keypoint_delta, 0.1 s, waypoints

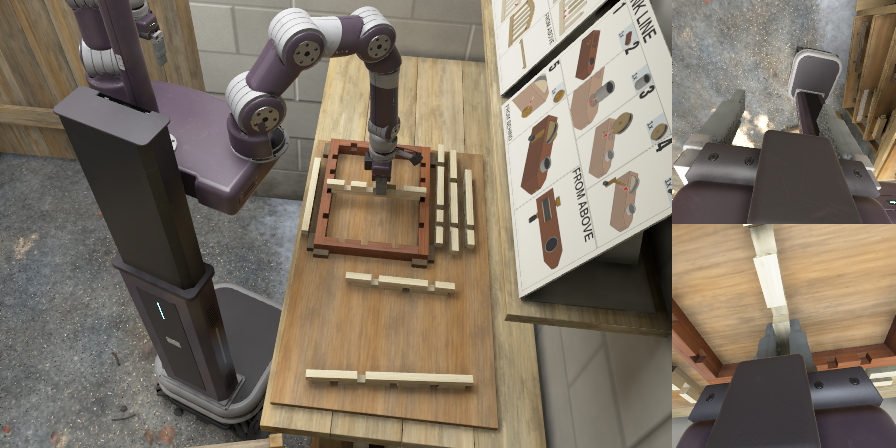R 146 1217 1101, 5 100 -1, 11 0 99, 17. L -494 1001 1378, 0 100 1, 90 1 -44, 94. Base. Camera 1302, 2 78 62, 100 -2 0

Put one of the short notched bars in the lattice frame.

R499516500503500516500500482 L499500499501499501501500501 B500500500
